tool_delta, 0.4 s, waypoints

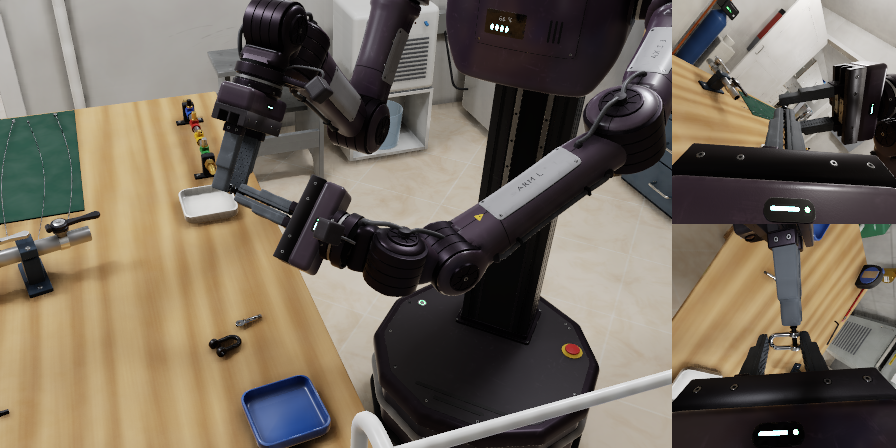R -131 506 804, -28 83 -48, -32 -55 -77, 39. L -106 510 776, -88 -14 45, 42 -67 61, 2. Camera 665, 1 58 82, 100 -1 0

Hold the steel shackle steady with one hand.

R501501500500500501462 L502499502499500609498
